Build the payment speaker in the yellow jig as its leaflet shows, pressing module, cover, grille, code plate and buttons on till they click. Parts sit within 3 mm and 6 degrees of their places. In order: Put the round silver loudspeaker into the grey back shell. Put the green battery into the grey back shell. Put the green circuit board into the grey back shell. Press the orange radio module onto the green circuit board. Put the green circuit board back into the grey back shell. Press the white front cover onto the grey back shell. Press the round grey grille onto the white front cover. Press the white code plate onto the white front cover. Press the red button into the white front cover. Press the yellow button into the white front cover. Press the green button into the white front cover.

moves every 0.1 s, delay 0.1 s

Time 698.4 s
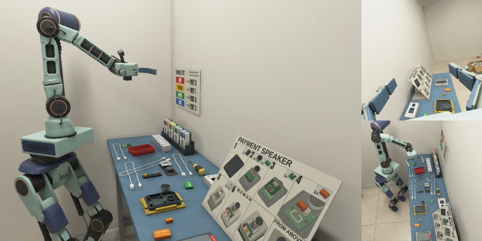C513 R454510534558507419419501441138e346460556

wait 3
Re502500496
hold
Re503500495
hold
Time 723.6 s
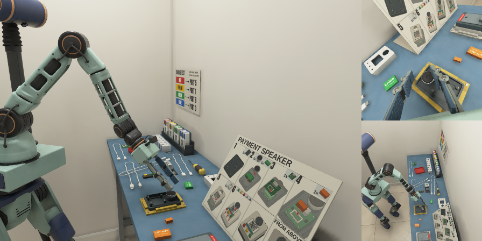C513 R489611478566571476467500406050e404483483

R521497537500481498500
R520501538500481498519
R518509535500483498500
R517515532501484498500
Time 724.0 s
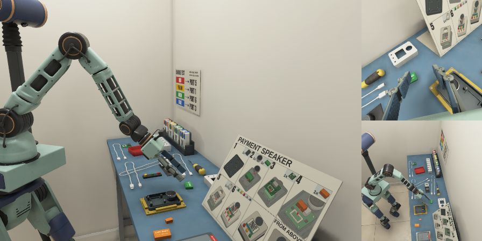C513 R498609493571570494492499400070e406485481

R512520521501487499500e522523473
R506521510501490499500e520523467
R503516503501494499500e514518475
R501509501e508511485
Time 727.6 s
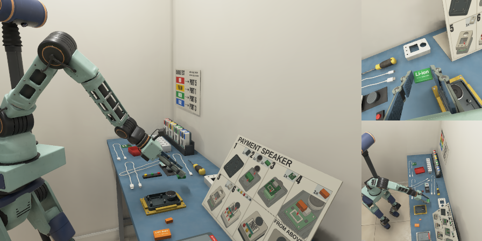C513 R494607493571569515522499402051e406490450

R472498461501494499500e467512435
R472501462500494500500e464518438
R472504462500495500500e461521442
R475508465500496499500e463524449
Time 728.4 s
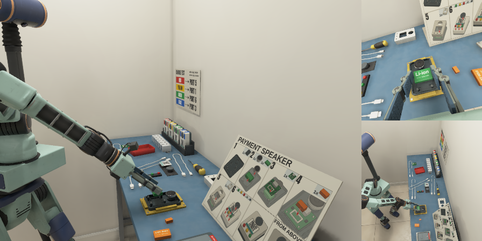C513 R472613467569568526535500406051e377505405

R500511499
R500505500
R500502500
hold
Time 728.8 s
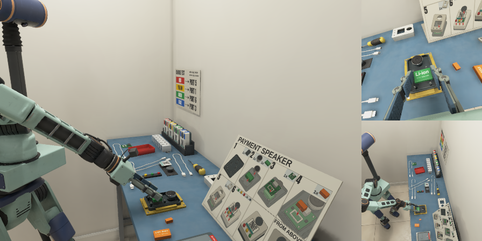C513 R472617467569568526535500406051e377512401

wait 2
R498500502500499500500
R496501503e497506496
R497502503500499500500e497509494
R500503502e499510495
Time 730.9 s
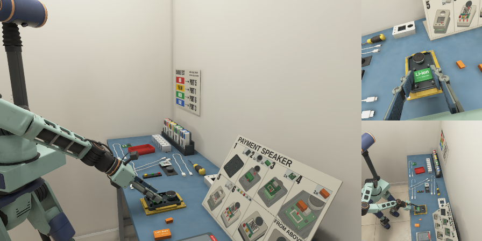C513 R472620469568568527537500407051e377521397

R500499500
Re497507496
R500501501
R500502500e498509497
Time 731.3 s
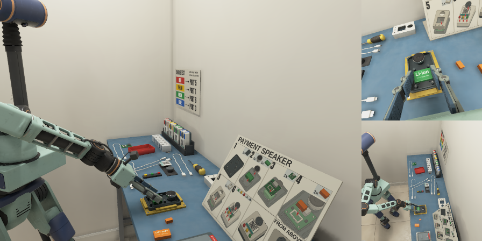C513 R472620469568568527537500407051e376523396

R500502500e497510496
R500503500e498510496
R500500500
hold
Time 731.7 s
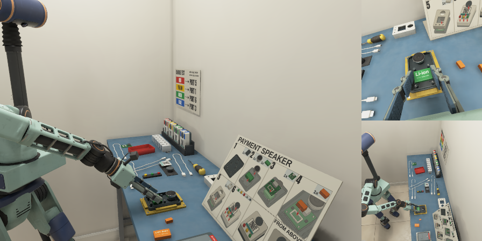C513 R472620469568568527537500407051e375526394

hold
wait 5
R501498500
Re499503499
R500500500
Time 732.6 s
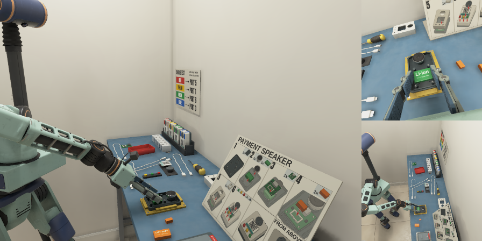C513 R472620469568568527537500407051e375526395

hold
R500502500
R500503501e499507498
R500503500
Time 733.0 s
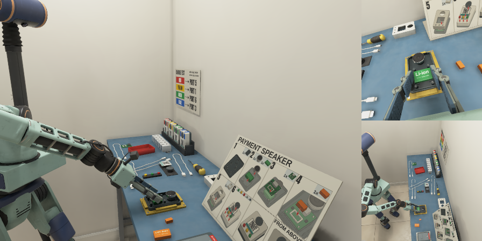C513 R472620469568568527537500407051e374527394

R500500500
hold
hold
hold
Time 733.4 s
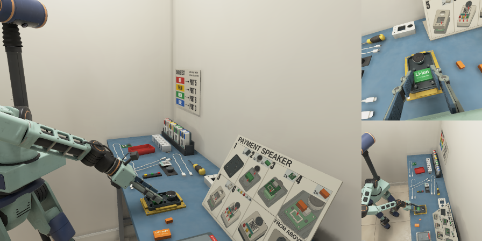C513 R472620469568568527537500407051e374528394

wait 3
R499499500
R498498501
hold
R500500500
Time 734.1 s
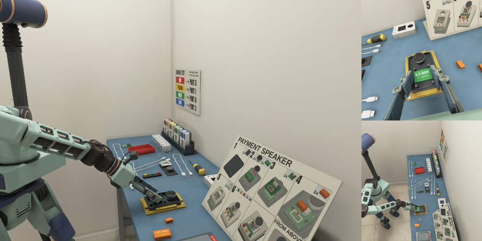C513 R472620469568568527537500407051e374528394

R500502500
R500502500
R500500500
hold
hold
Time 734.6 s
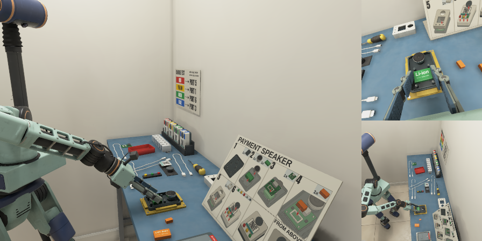C513 R472620469568568527537500407051e374528394

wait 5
R500501500
R500502500
R500503500
hold
hold
hold
R500502500
hold
R500502501
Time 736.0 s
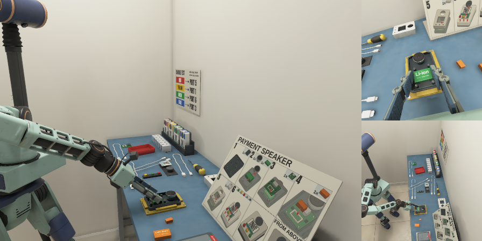C513 R472620469568568527537500407051e374528394

hold
R501502500
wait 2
R501502499
R500502498
R499502499500501500500
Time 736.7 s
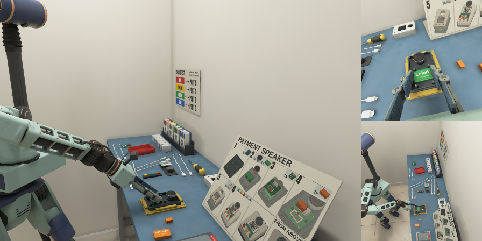C513 R472620469568568527537500407051e374528394

R499503499
R499502500
R498502501
hold
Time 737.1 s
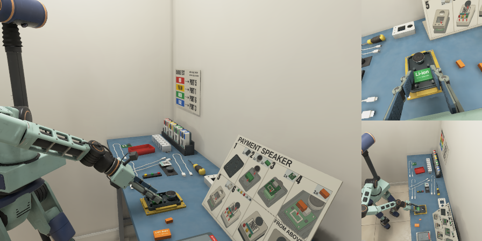C513 R472620469568568527536500407051e373529393

R499503502
R500502503
R501502503
R501502504
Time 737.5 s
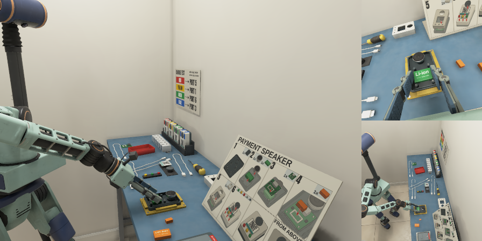C513 R471620469568568526536500407051e373529393

R501502504
R502502504
hold
R499502502500499500500
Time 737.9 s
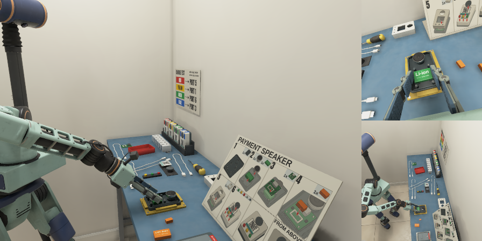C513 R472620469568568526536500407051e374528394

R498501501
hold
R499501500
R499502500500499500500
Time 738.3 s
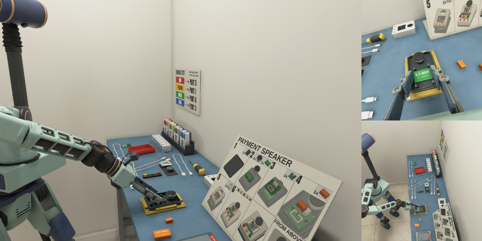C513 R472621469568568526537499407051e374529394

hold
R500502500
R500503500
R500503500500500500500
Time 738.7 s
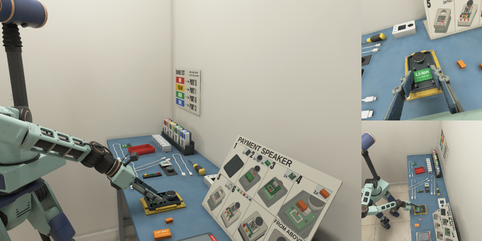C513 R472621469568568527537499407051e374530393

hold
R500503500500501500500
hold
R501502500500500500500
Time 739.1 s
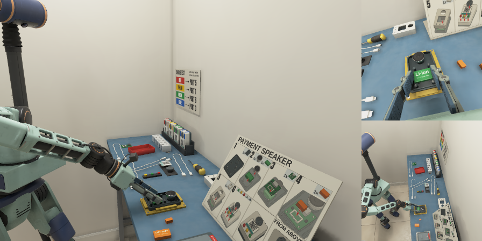C513 R472622469569567527537500407051e373531393

R501502500500500500500
R500500500
hold
hold
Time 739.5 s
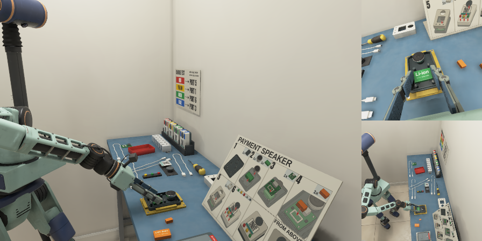C513 R472622469569566528537500407051e373532392

hold
hold
R500500500500500500514
R500500500500500500503
hold
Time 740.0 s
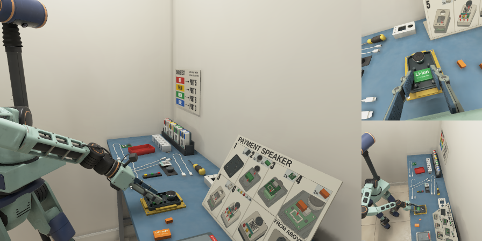C513 R472622469569567527537500407053e373532392

hold
hold
hold
hold
R500490501e497494500
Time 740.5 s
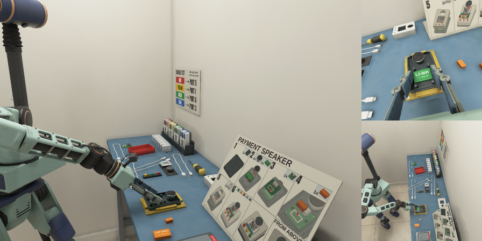C513 R472622469569567527537500407054e373532392

R501480502e495487501
R503473507e500479506
R505472516e508476511
R501477533e518486511
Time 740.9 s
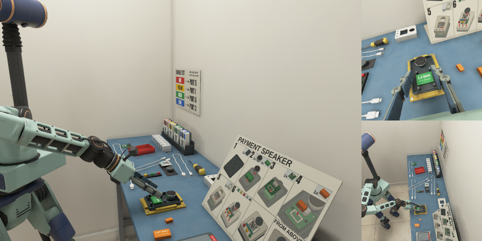C513 R473614470569567527537500407054e372527394

R494485546500499500488e528499513
R489493552e535509514
R486498554e540514518
R484500553e542515522
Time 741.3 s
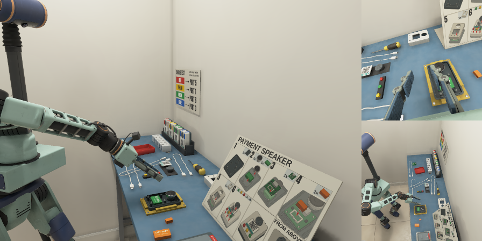C513 R471607488569567527537499407045e384524399

R482500554e545513529
R482500554501499501500e544511534
R482500552e542511538
R480500551e542512545
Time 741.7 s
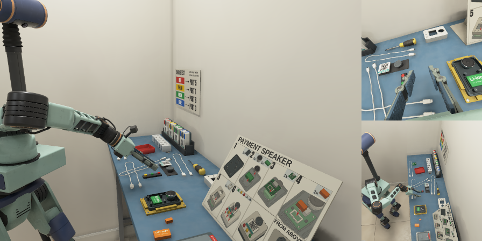C513 R464607512569567528538500407042e403530411

R478500552e540509551
R478501551e536507555
R478500550e532509556
R476500551500499501500e527509560
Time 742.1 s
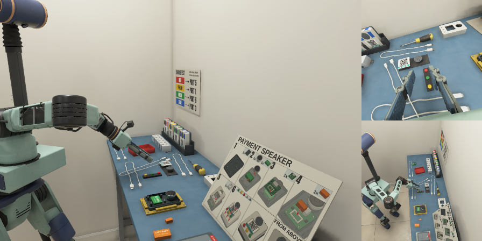C513 R456607534569567528538500408042e421534432

R475501551e522509561
R475500550e516507564
R474500549e511507563
R474500549e506507562
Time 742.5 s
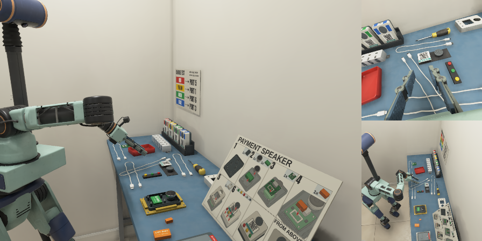C513 R446607557568567529539500408042e432537459

R475500549500499501500e501507559
R475500550e497507557
R475500550e493507556
R476500549500499500500e488506555
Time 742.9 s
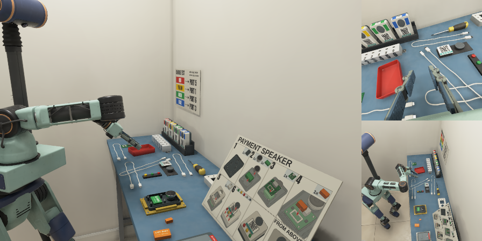C513 R436607579568568529539500408042e434540486

R476500550e485506553
R476501550e483507549
R477501550e479506548
R478500550500499500500e478505543
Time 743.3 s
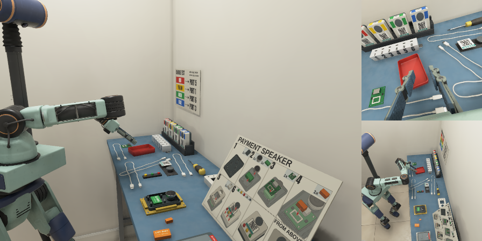C513 R426607601567568529540500408042e428543510

R478500549e476505540
R478501551501498501500e473505539
R479504550e470506538
R482510545e470510534
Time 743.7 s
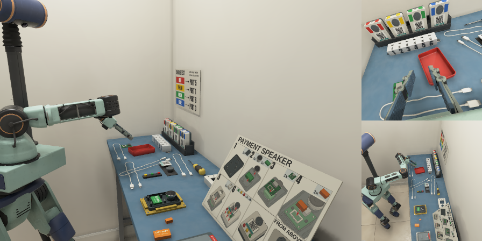C513 R417607624567569529540499408042e417546530

R484516540e471514530
R489521527e480514519
R495522514
R499518505
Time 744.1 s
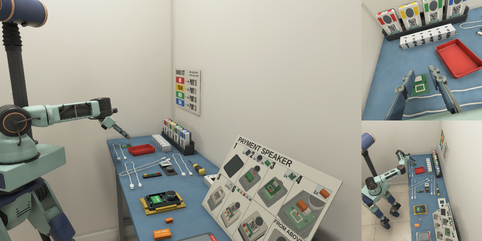C513 R410613641567569529540500409042e404550544

R501509501
R501504500500499500500
hold
hold
